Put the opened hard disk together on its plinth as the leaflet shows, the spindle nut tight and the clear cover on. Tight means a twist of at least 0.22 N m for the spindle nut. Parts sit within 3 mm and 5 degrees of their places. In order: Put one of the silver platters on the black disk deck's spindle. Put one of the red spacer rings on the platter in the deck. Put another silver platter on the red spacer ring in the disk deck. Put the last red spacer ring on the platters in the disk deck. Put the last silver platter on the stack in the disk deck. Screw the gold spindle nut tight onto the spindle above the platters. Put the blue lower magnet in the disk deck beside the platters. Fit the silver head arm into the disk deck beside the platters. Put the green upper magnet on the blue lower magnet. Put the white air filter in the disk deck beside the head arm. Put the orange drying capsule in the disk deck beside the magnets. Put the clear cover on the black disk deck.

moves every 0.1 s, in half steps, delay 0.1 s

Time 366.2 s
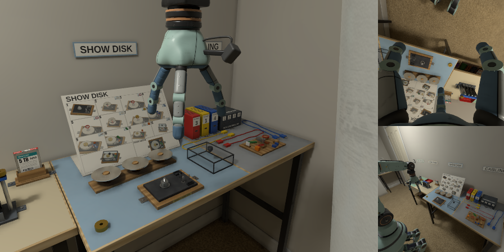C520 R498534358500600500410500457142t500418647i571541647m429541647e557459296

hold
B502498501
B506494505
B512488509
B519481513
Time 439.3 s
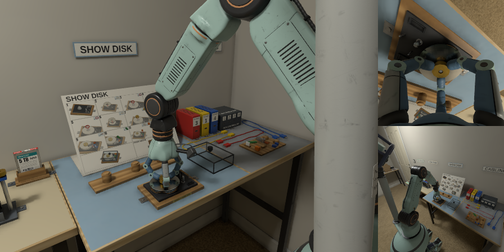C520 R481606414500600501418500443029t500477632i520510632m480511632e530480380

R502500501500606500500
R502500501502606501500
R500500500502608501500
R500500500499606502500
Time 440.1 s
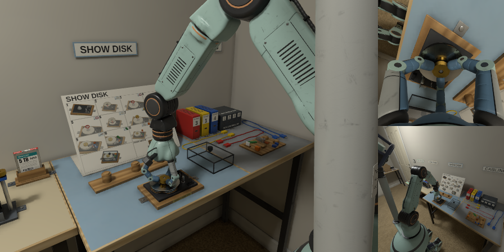C520 R481606414500600501447500585029t500477632i520510632m480510632e530480380

R500500500502606501500
R500500500499608502500
R502500501499606502500
R500500500502608501500
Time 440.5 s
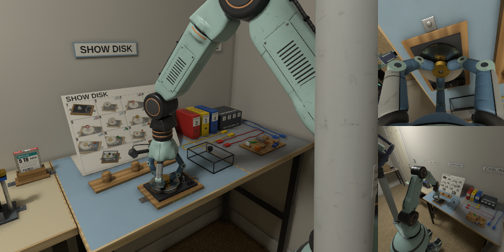C520 R481606414500600500524500597029t500477632i520510632m480510632e530480380

R500500500502606501500
R500500500500606500500m506497497
R500500500500608500500
R500500500502608501500
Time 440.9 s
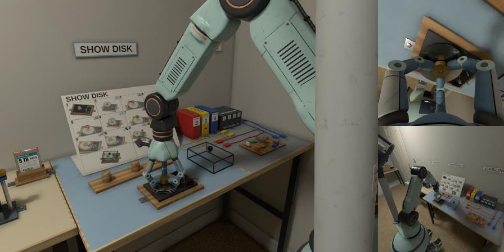C520 R481606414500600500587500549029t500477631i520511632m480510632e530480380

R500500500502604501500
R500500500500582500500
R500500500500560500500
R500500500500532500500
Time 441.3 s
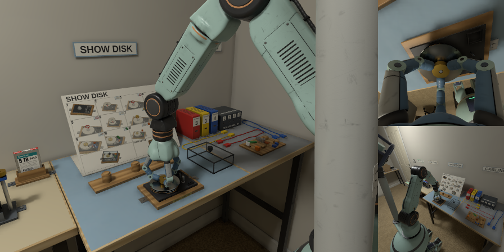C520 R481606414500600501597500477029t500477631i520510632m481511632e530480380

R500500500500510500500
R500500500500502500500
hold
Rt500503499i494498498m505497498
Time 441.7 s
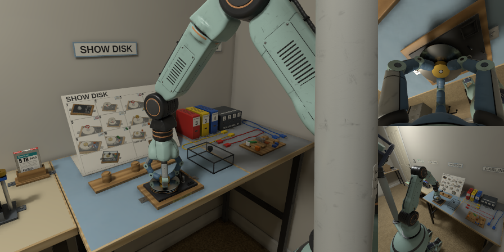C520 R481606414500600501593500463029t500477632i520511632m481511632e530480380

Rt500501499i498499499m502499499
R500500500500494500500t500499500i501500500m499500500
R500500500500476500500t500497500i503502500m497501500
R500500500500456500500t500497500m498501500
R500502500500430500500
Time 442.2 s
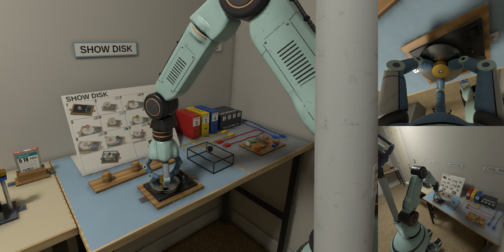C520 R481606414500600501598500481035t500474632i522512632m478512632e530480380

R500502500500408500500m499501500
R500500500500398500500m499501500
R500500500500398500500t500500501i500501500m499501500
R500500500498398499500t500500501m499501500
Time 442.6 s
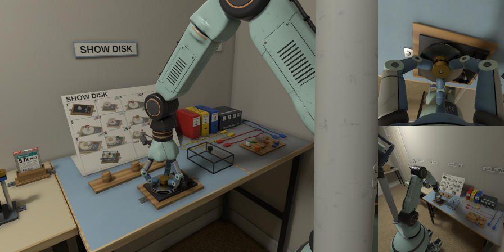C520 R481606414500600501590500544037t500473632i523512632m477512632e530480380

R500500500499398497500
R500500500501396498500
R500500500500396500500
R502500501498396499500
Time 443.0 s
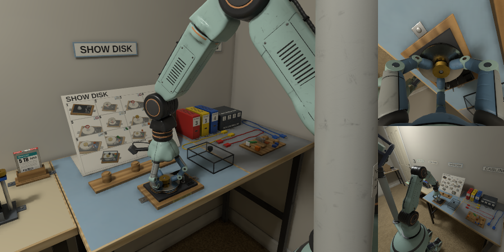C520 R481606414500600501525499597037t500473633i523513632m477513633e530480380

R502500501498396499500
R500500500500398500500
R498500499500396500500
R500500500500396500500
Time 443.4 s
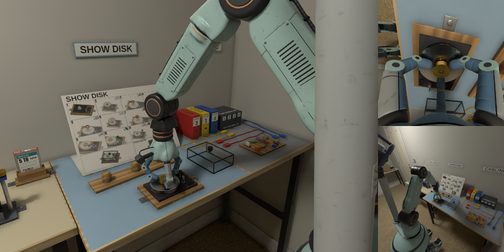C520 R481606414500600501458499591037t500473633i523513632m476513633e530480380

R500500500500396500500
R500500500501398498500
R500500500501398498500
R500500500499398497500
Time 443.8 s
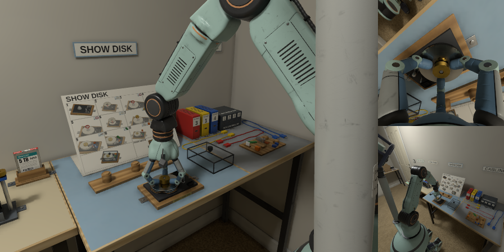C520 R481606414500600501406500535037t500473633i523513632m476513633e530480380

R500500500498396499500
R500500500500394500500
R500500500500396500500
R500500500501396498500
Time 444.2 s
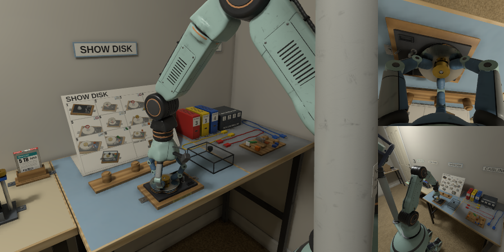C520 R481606414500600501409500458037t500473633i523513632m476513633e530480380

R500500500501396498500
R500500500498396499500
R500500500498398499500
R500500500500396500500
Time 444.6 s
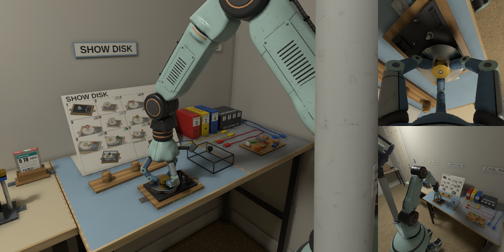C520 R481606414500600500465500406037t500473633i523513632m476513633e530480380

R500500500500396500500
R500500500500398500500
R500500500500400500500t500505500i496498500m504498500
R500500500501420498500
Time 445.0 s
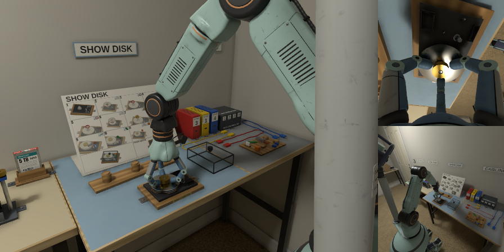C520 R481606414500600500550501413036t500475633i522513632m477513633e530480380

R500500500501442498500t500504500i496498500m504498500
R500500500500466500500t500498500i496497500m502499500
Rt500500499i498498499m503499499
R500502500500518500500t500503498i496497497m505497497
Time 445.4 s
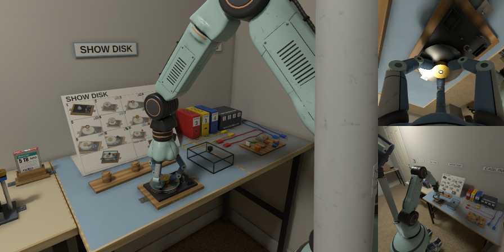C520 R481606414500600501572500430031t500476633i519512633m479511633e530480380

R500502500500546500500t500506497i494496496m508496496
R500500500500574500500
R500500500502594501500t500504498
R500500500502602501500m506496496
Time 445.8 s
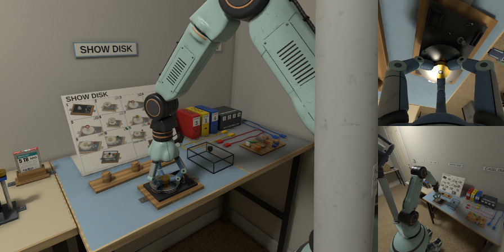C520 R481606414500600501537501407029t500477632i519510632m481511632e530480380

R500500500499602502500
R500500500499604502500
R500500500500604500500
R500500500500604500500
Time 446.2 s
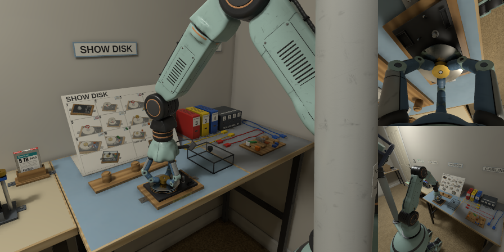C520 R481606414500600501461501408028t500477632i519510632m481512632e530480380

R502500501500602500500
R502500501502602501500m505495496
R500500500502604501500
R500500500499604502500
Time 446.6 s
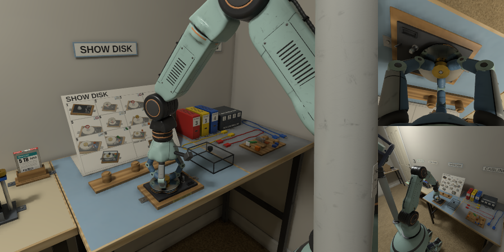C520 R481606414501600501404501472028t500477632i519510632m481511632e530480380

R502500501499604502500
R502500501500604500500
R502500501500604500500
R502500501502604501500i493498497m505495497
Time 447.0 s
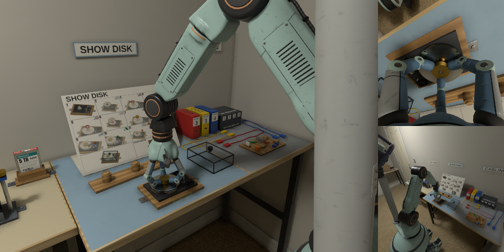C520 R481606414501600501412500548028t500477632i519510632m481511632e530481380

R500500500502604501500
R500500500501604503500
R502500501499602502500
R503500499500604500500
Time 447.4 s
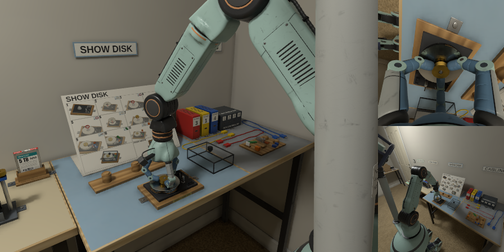C520 R481606414500600501472500596028t500477632i519511632m480511632e530480381

R501500498500604500500
R501500498502604501500
R502500501502602501500
R500500500499604502500
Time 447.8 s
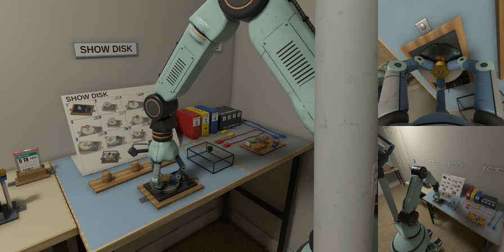C520 R481606414500600501547499588028t500477632i519511632m480511632e530480380

R501500498499606502500
R501500498502604501500
R500500500502602501500
R500500500500604500500
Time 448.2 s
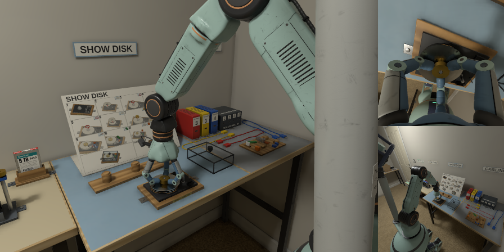C520 R481606414500600501593500537028t500477632i519511632m480511632e530480380

R500500500500600500500
R500500500500584500500
R500500500500560500500
R500500500500530500500
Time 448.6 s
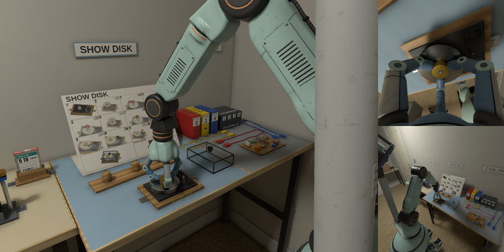C520 R481606414500600500596500471028t500477632i519511632m480510632e530480381

R500500500500510500500
hold
hold
R500500500500498500500t500502499i497498498m503497498
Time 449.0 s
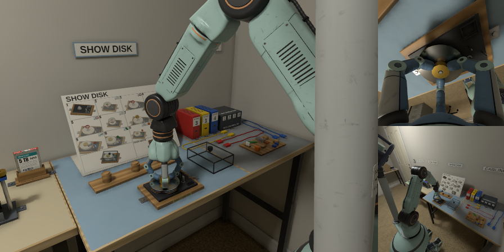C520 R481606414500600500593500463028t500477632i519511632m480510632e530480381

R500500500500494500500t500499500i499500500m501500500
R500500500500476500500t500498500i502501500m498501500
R498500499500454500500t500497500i503502500m497502500
R498500499500428500500
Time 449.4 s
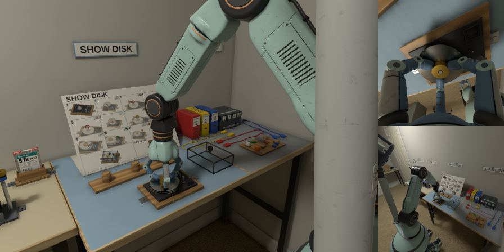C520 R481606414500600500597500475032t500475632i520512632m478511632e530480381

R500498500500408500500
R502498501500400500500i501501500
R500500500500398500500i501501500m500501500
R500500500501396498500
